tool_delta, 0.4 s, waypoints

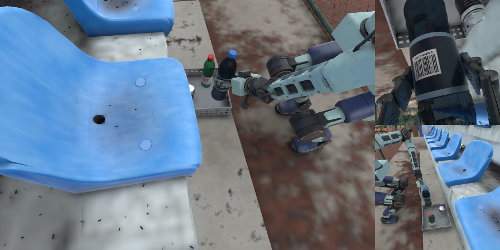R 193 696 580, -34 64 69, -92 -7 -39, 73. Camera 1049, 3 89 45, 100 -3 0

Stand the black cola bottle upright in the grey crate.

R551485575501497491497
